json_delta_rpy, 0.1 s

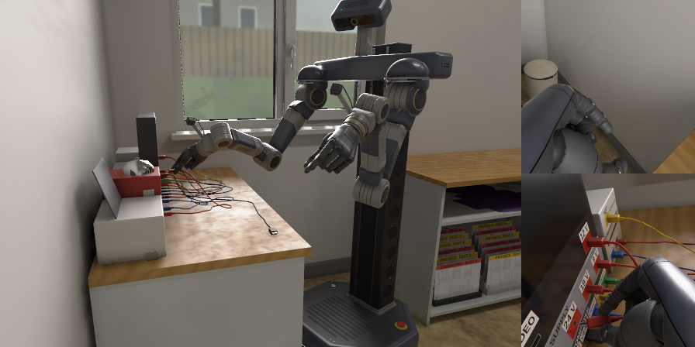R 625 -335 892, 67 -28 -69, -39 -92 0, 0, tips 6 37 123, 17 56 125, 6 45 63, -10 43 55, -22 42 51. L 526 266 995, 56 -47 -68, -65 -76 -1, 18, tips 15 -24 124, 15 -71 125, 6 -43 74, -10 -40 66, -21 -39 60. Base. Camera 1094 873 1175, -56 -80 -23, -82 58 0

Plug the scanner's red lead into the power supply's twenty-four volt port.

{"right": {"position": {"x": 2.3, "y": -0.3, "z": -6.6}, "rotation": {"roll": 0.0, "pitch": 0.1, "yaw": -0.3}, "grip": 0.01, "thumb": {"thumb_x": 0.2, "thumb_y": 2.1, "thumb_z": -1.0}, "index": {"index_x": 1.2, "index_y": -1.9, "index_z": -1.0}}}
